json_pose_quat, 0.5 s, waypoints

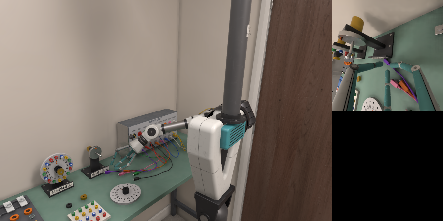R 642 -55 40, 44 59 -67, -40 -54 -74, 20, tips 0 -22 199, 11 7 199, -12 6 199. Base. Camera -272 614 716, 61 -74 -29, -77 -64 2
{"arm": {"position": [0.642, -0.055, 0.040], "rotation": [0.384, -0.869, 0.285, -0.128], "gripper": 0.020, "thumb": [0.000, -0.022, 0.199], "index": [0.011, 0.007, 0.199], "middle": [-0.012, 0.006, 0.199]}, "base": [0.000, 0.000, 0.000]}

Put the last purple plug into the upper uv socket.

{"arm": {"position": [0.656, -0.036, 0.013], "rotation": [0.382, -0.855, 0.319, -0.141]}}
